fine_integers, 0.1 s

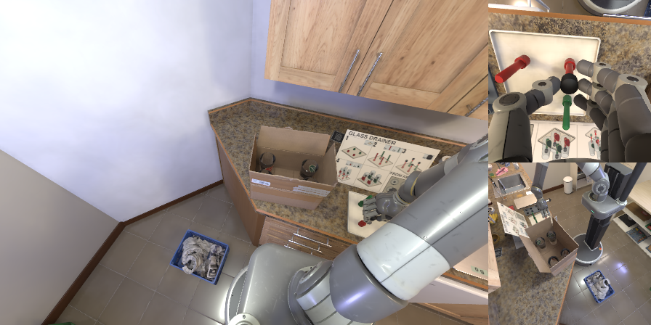R 463 -299 1038, 0 0 -100, 4 100 0, 24, tips 0 -25 176, 30 18 178, 0 22 178, -30 19 177. Base. Camera 10 178 1849, 57 17 -81, 29 -96 0
46266,-29855,103821,-595,-31398,26,2438,0,-2540,17594,3034,1843,17751,0,2228,17842,-3035,1853,17742,0,0,0

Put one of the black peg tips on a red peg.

46264,-29854,103062,-597,-31395,20,950,0,-2392,17545,3034,1800,17765,0,2021,17736,-3034,1867,17737,1,6,-3
